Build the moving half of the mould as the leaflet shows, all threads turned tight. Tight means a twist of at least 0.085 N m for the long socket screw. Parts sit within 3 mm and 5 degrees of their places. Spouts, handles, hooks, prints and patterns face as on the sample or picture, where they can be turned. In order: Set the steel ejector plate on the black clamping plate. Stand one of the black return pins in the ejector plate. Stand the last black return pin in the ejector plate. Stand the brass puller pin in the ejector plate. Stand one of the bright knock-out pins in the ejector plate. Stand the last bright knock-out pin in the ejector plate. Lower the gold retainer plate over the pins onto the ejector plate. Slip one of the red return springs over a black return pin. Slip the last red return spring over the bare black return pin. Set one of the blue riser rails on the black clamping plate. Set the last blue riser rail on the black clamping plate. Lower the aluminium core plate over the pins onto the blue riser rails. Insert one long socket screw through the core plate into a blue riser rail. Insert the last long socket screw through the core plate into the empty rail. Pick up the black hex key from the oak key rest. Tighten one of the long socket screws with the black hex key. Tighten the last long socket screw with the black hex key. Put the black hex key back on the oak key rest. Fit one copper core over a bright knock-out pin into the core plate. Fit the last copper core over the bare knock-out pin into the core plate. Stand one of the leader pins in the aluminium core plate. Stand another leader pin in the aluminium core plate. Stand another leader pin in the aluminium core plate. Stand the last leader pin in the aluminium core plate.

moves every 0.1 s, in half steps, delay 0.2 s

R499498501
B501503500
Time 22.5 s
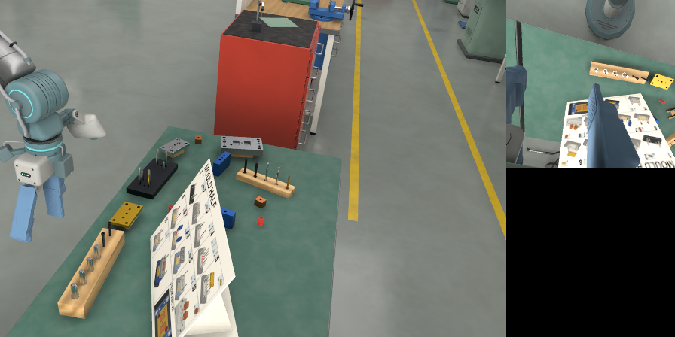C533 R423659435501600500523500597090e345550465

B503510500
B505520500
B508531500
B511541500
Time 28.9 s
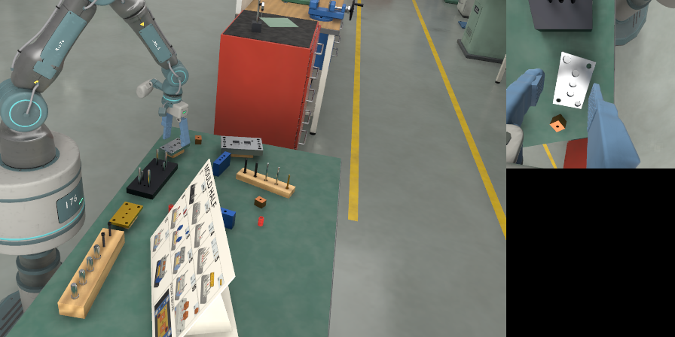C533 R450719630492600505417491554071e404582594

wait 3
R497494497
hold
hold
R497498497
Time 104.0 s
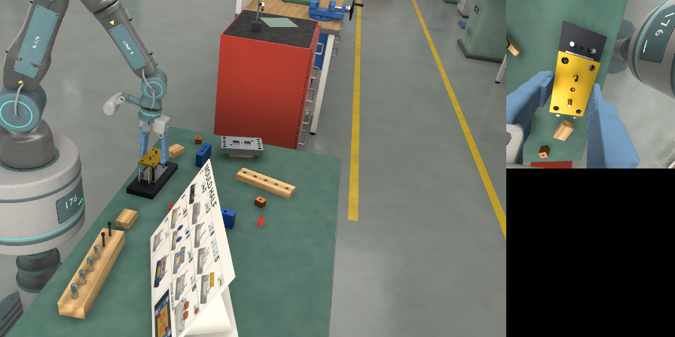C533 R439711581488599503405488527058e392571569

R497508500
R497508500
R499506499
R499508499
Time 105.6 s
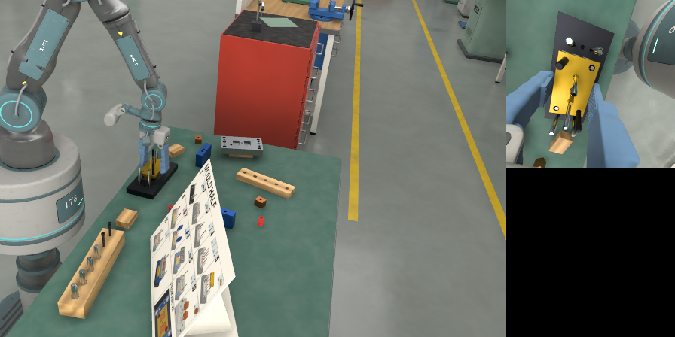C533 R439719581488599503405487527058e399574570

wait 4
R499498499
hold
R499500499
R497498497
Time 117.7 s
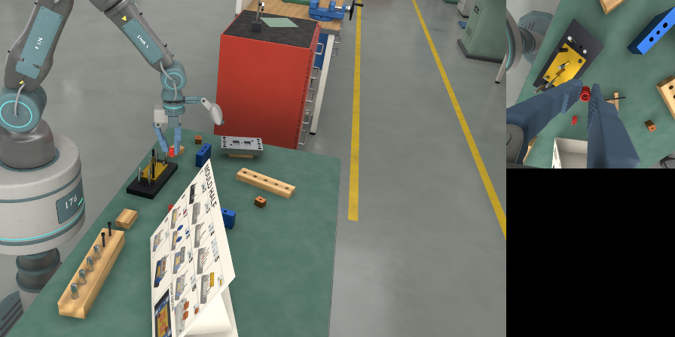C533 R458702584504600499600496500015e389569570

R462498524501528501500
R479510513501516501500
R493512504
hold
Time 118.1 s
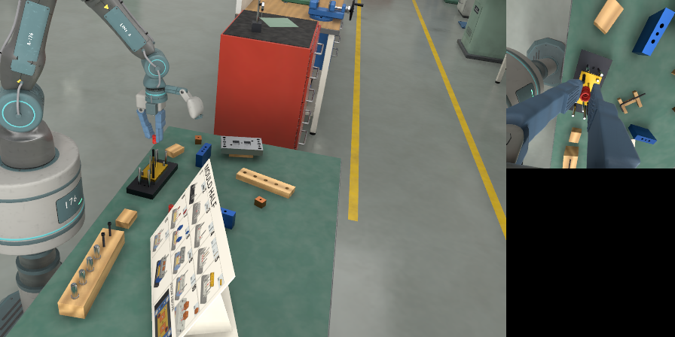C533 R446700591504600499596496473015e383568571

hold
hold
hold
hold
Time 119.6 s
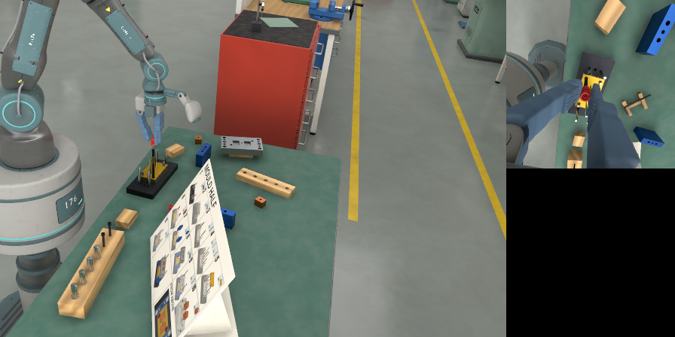C533 R446703591503600499596497473015e384568571

R497506500
R497508500
R499510499
R499510499
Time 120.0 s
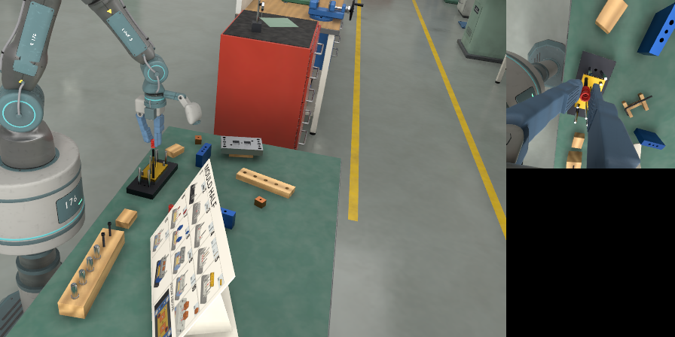C533 R446705591503600499596497474015e386569572

R499510499
R497510500
R496510499
R499508499
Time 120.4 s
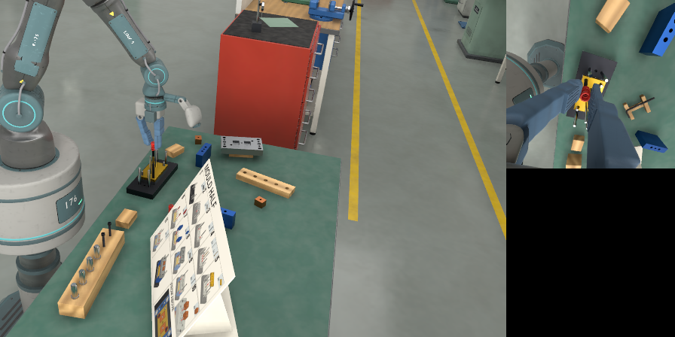C533 R446707591503600499596497474015e388569573

R499508499
R499510499
R497510497
R499510499
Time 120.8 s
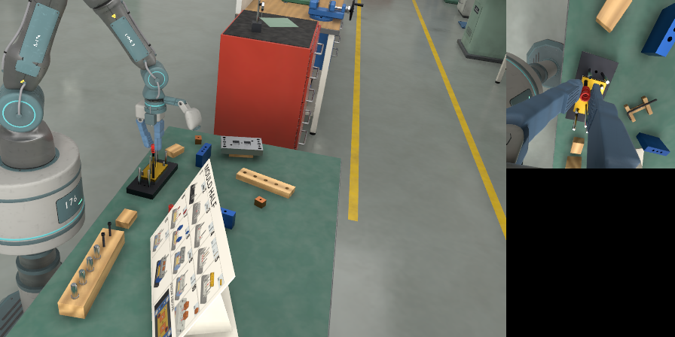C533 R446710591503600499596497474015e390570573

R499510499
R497510500
R496510499
R496510499
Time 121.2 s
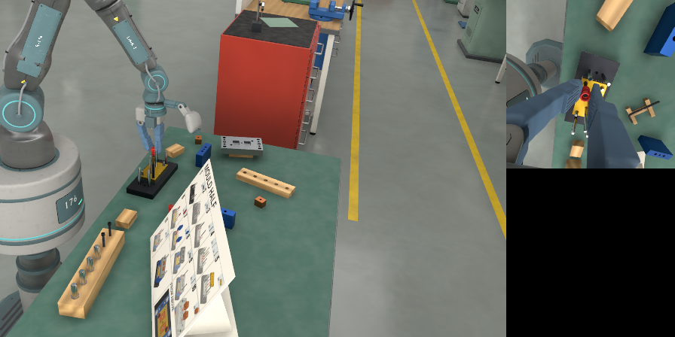C533 R446712591503600499596497474015e392571574

R499510499
R499510499
R499510499
R497510497
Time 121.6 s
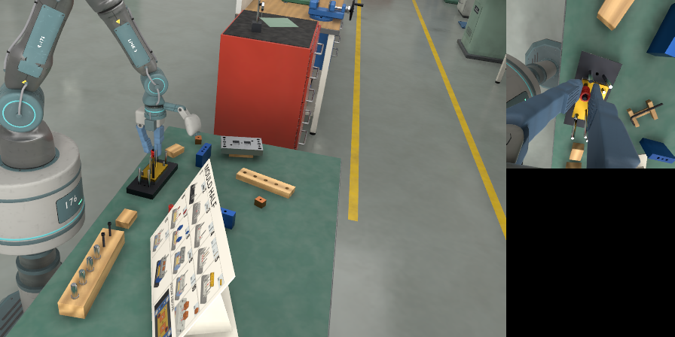C533 R446715591503600499596497474015e394572575

R497510497
R499510499
R497508500
R497508500
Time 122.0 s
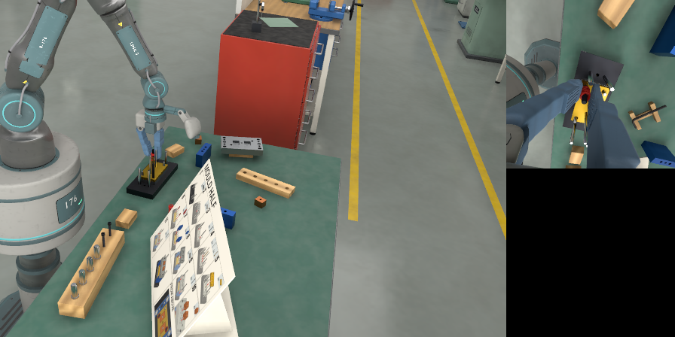C533 R446717591503600499596497474015e396573575

R496508499
R499508499
R499506499
R499498499
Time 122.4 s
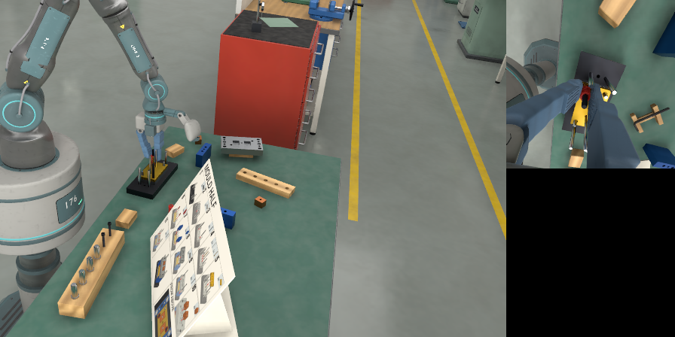C533 R446719591503600499596497474015e398574576

hold
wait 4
R499498499500500500510
R499498499500500500508
hold
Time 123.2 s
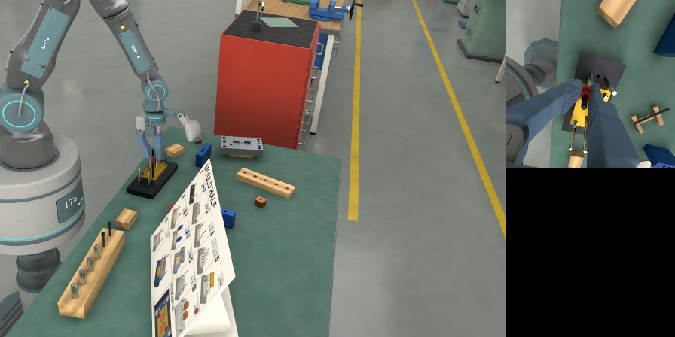C533 R446719591503600499596497474015e398574576

hold
hold
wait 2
R499482499
R499464499
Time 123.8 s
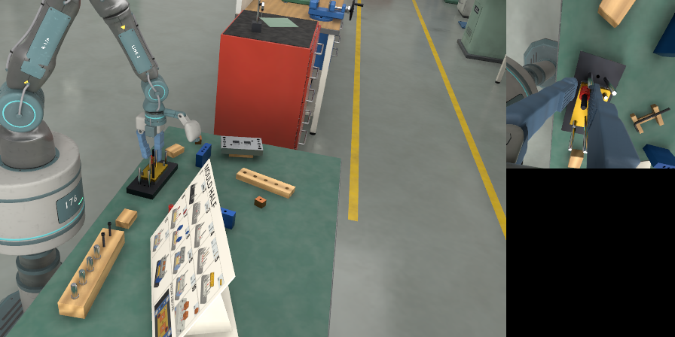C533 R446719591503600499596497474023e398574576

R499430499
R499406496500498500500
R503402486500490500500
R508420472500480500505
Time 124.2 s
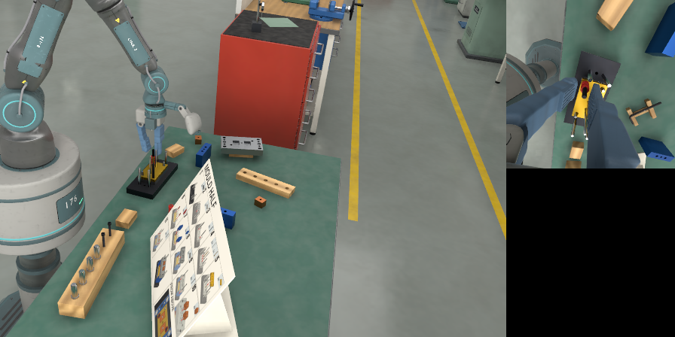C533 R446708591503600499597497474023e388569572

R518458450500466500500
R525492435500454503500
R530524418500442503500
R534540411499436501500
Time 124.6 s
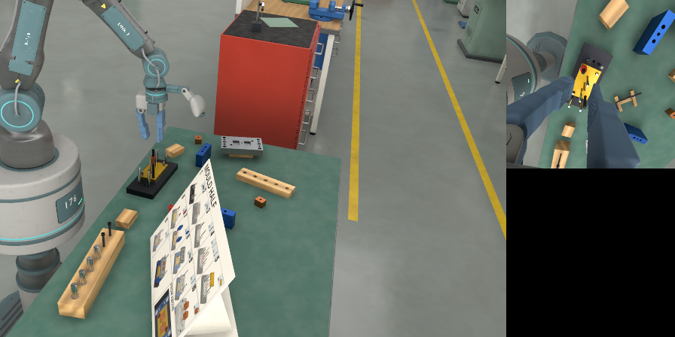C533 R450698582503600500600497495028e382567567

R534548405499432499500
R536548403497430500500
R536550401499428501500
R537552399499428501500
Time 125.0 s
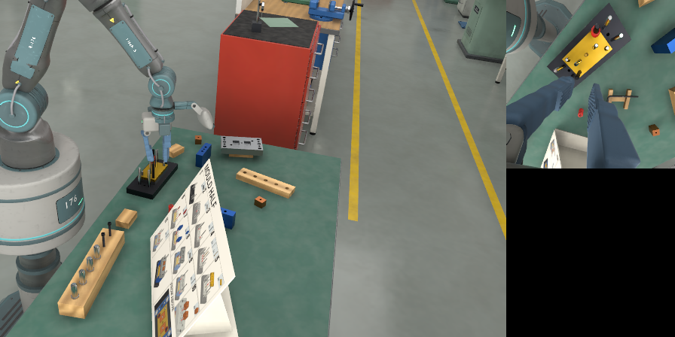C533 R457707564502600501591498541028e394571562

R534550405497432500500
R530544418496440499500
R521538445499458499500
R510532470499478499500
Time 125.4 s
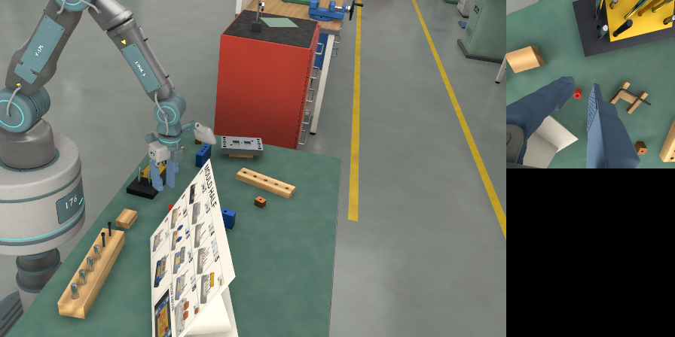C533 R465717545500600500563500578028e407578554

R503518491
R499506499
hold
hold
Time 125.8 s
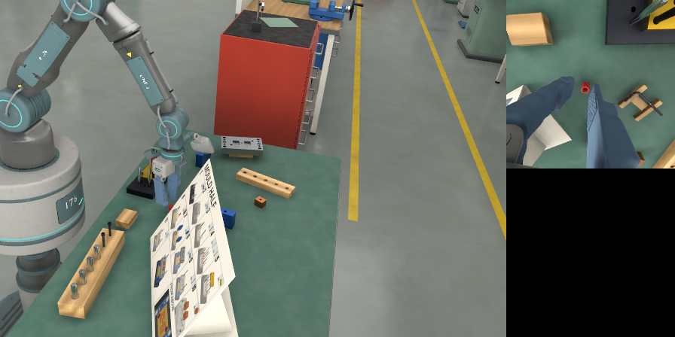C533 R466722541501600500555500583028e411581551

R499508501
R497520503
R497532503
R497536500
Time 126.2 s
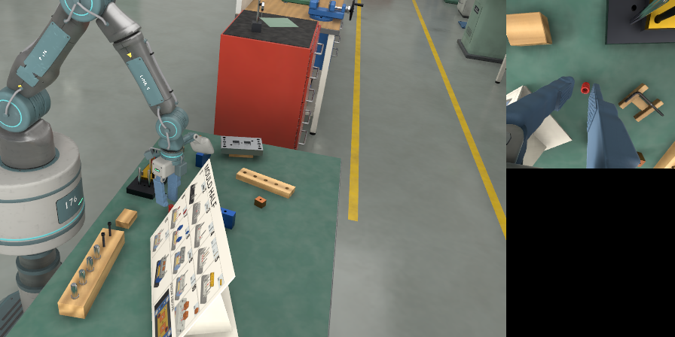C533 R466724541501600499555500583028e412582551

R497528500
R497514500
R499502501
hold
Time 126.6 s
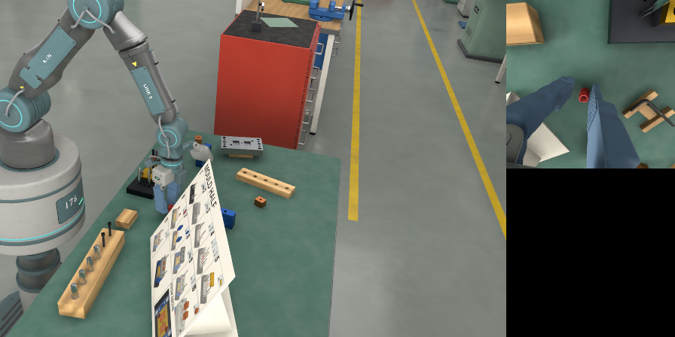C533 R466730541501600500555500583028e416585550

R499498501500500500472
hold
hold
hold
hold
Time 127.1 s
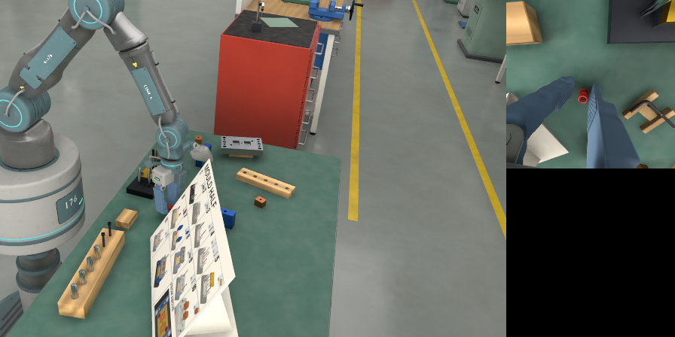C533 R466730542501600499555500583017e416585550

hold
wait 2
R497482500500498500500
R496468501500494500500
R490460510500480500500
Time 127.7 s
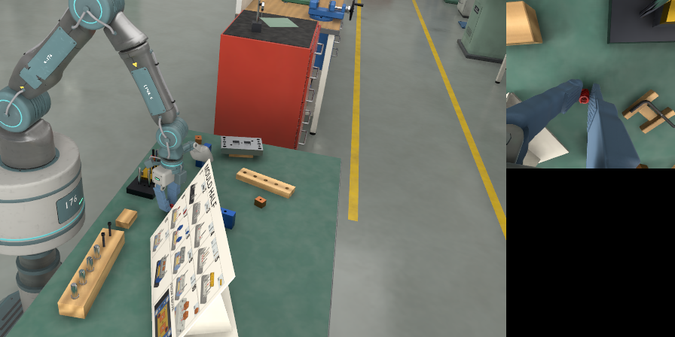C533 R466730542501600500555500583015e416584551

R482462521500462500500
R473460533501442499500
R467460540503426500500
R462458544501416501500
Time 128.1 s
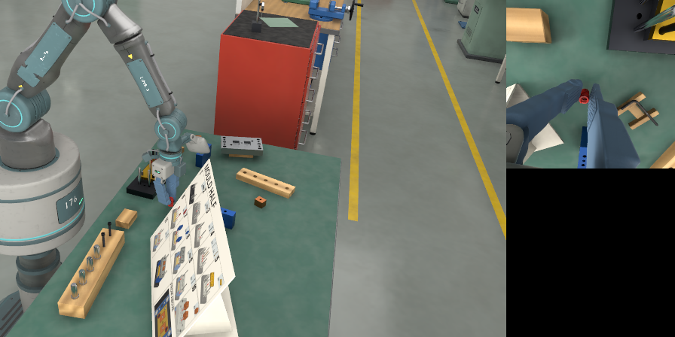C533 R464722544501600499539500592015e409579553

R461458546501414501500
R461456546501412501500
R461456546503412503500
R461456546503412503500
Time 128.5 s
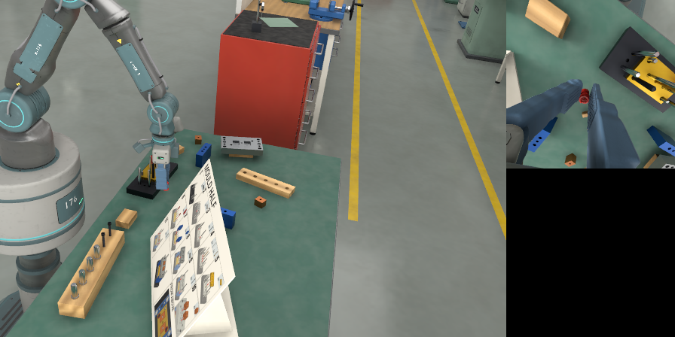C533 R457714553501600501482500598015e398573558

R461458546503414503500
R464460543501420501500
R468466536501430501500
R478474526501450501500
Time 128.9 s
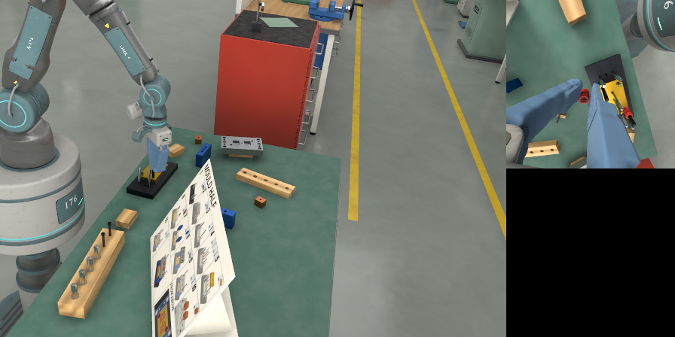C533 R449706562500600502428499570015e387568562

R485484516501468501500
R493492507
R496496501500496500500
hold
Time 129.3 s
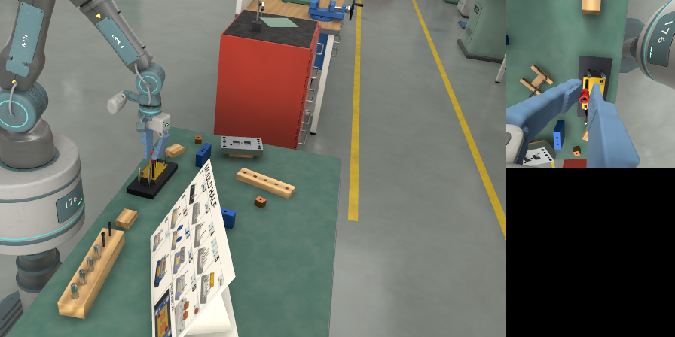C533 R445702567499600502410498543015e383567563

hold
R497500500
R497502500
R496506501
R497506503
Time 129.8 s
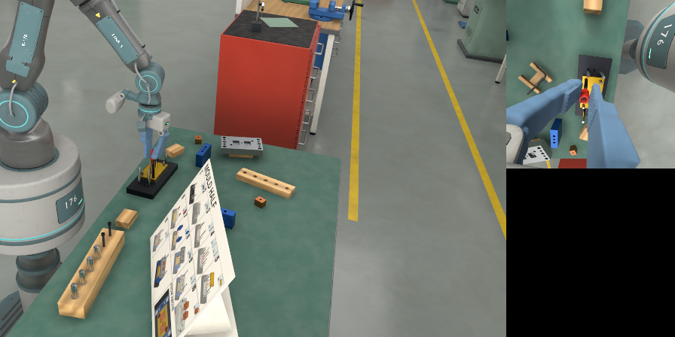C533 R445702567499600502410498543015e383567563

R499506501
R497506500
R497508500
R497508500500502500500
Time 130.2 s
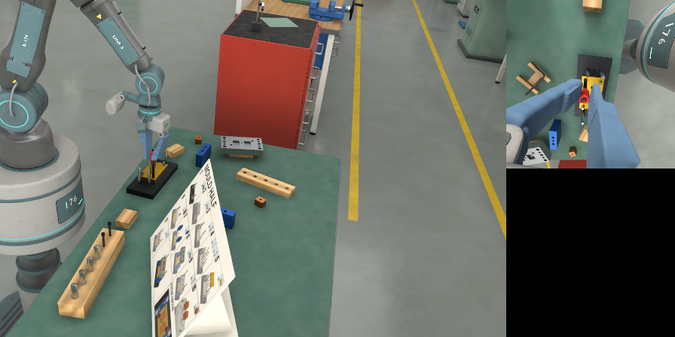C533 R445703568499600501410498543015e384567563

R499510499
R499510499
R499510499
R497508500
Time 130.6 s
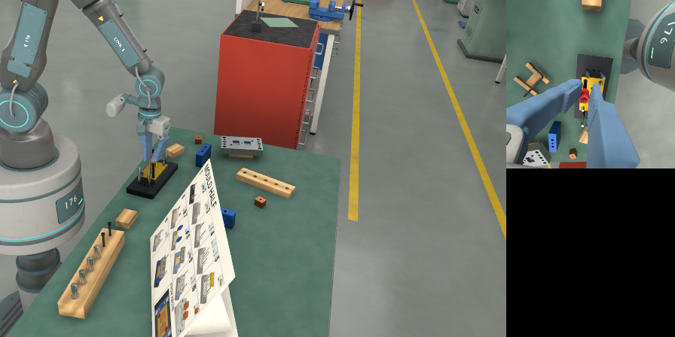C533 R445706568498600501410498544015e386568563

R497510500
R497510500
R499510499
R499510499
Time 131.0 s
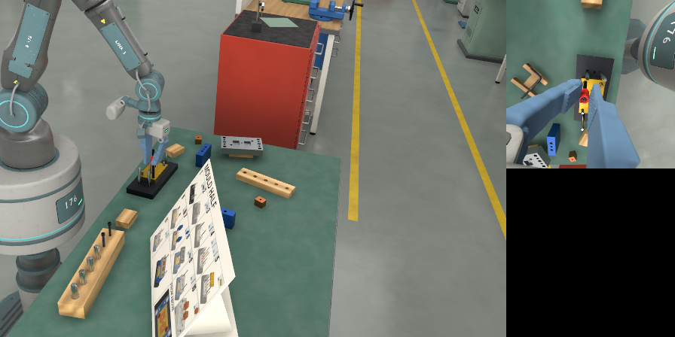C533 R445708568498600501410498544015e388569563

R497510500
R497510500
R499510501
R499510499
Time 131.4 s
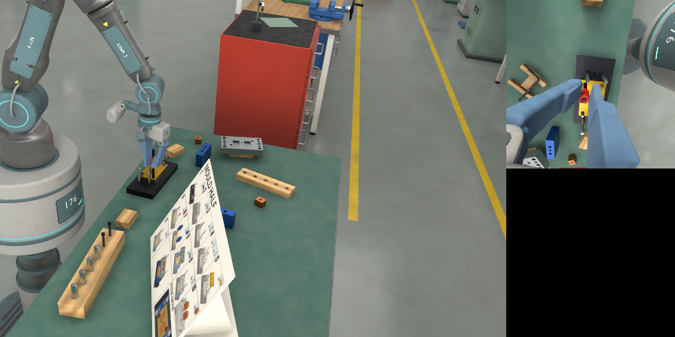C533 R445711568498600502410498544015e391570563

R499510499
R499510499
R497510500
R497510500
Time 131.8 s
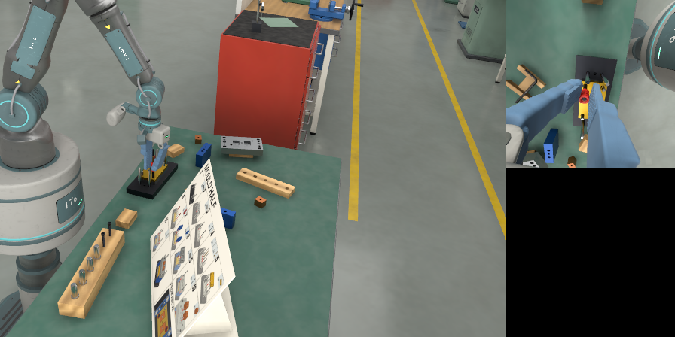C533 R445713568498600502410498544015e393571564

R497510500
R497510500
R497510500
R499510499
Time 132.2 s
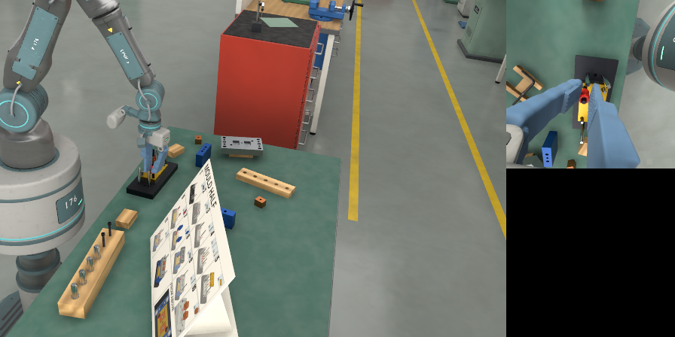C533 R445716568498600501410498544015e395572564

R499510499
R499510499
R497510500
R497508500
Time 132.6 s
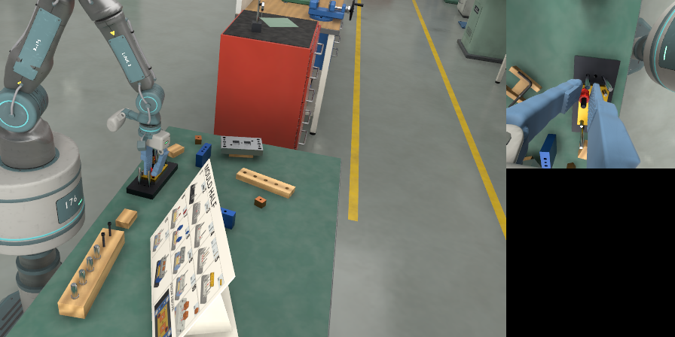C533 R445718568498600502410498544015e398573564

hold
R499500499
R499498499
hold
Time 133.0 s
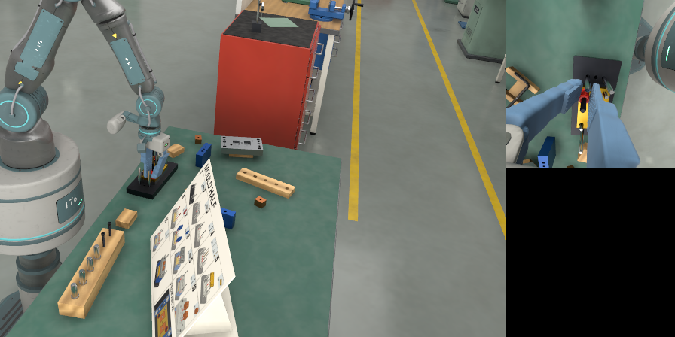C533 R445720568499600502410498544015e399573564

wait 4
R497498500500500500510
R497498500500500500508
hold
hold
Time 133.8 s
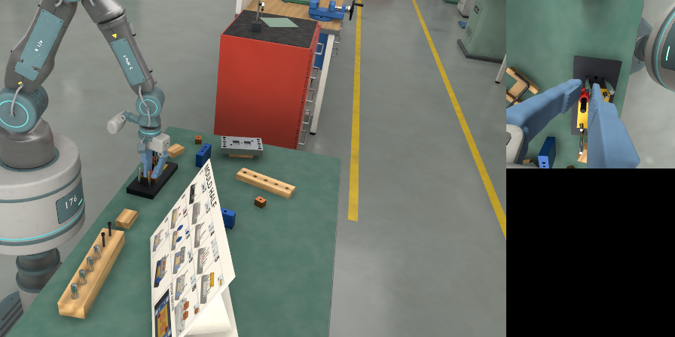C533 R445720568498600501410498544023e399573564

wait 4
R497484500
R497466500
R497440500
R501428499500504500500
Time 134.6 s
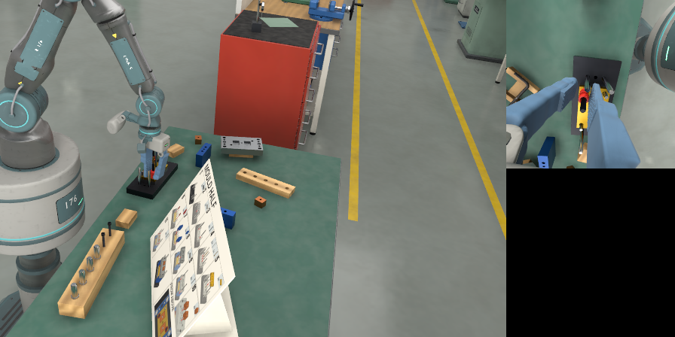C533 R445718568498600501410498544023e396572564

R510438493501516501500
R522462486501530501540
R541486475503550503540
R553500468503568503540
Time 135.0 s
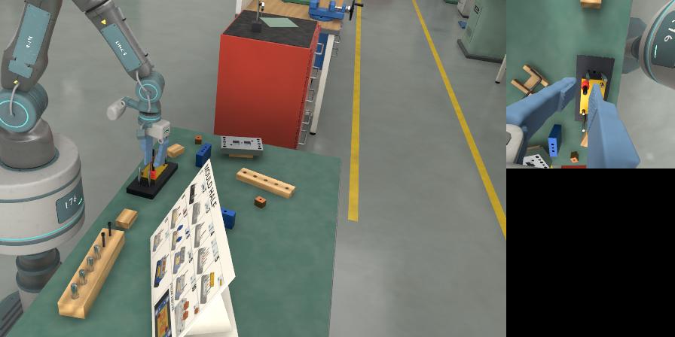C533 R446706567498600502413497550023e388569563

R560508464504580504540
R565508463504584504526
R566506461504584501500
R566506461504584499500
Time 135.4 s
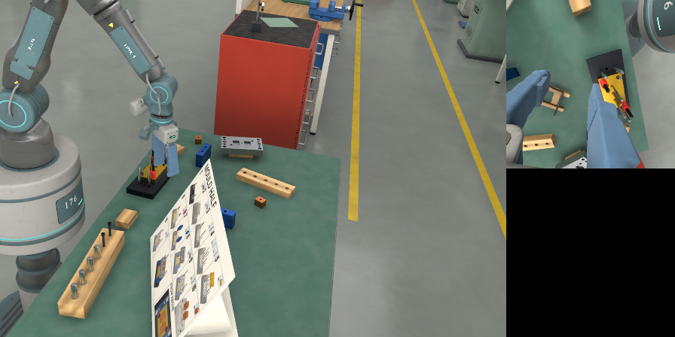C533 R457706561497600506446493584080e397572559

R565506463504584499500
R566508461504584499500
R567508462504584499500
R567508462506584497500
